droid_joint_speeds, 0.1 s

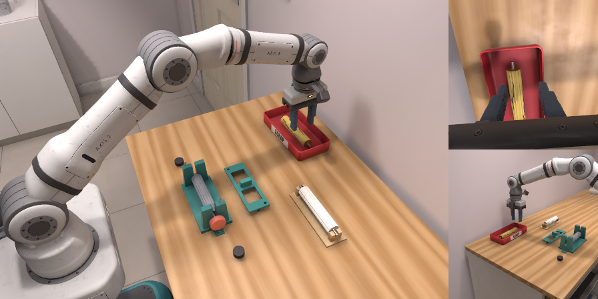R joints -6 51 59 0 69 -84, 754 71 96, 1 0 -100, -100 1 -1, 44. Torso joints 421. Base. Camera 258 -594 750, 26 69 -68, 91 -41 -7

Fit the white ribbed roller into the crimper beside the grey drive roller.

[0.36, -0.30, 0.56, 0.00, -0.26, -0.36, 0.60, 0.000, 0.000, 0.000, 0.00]
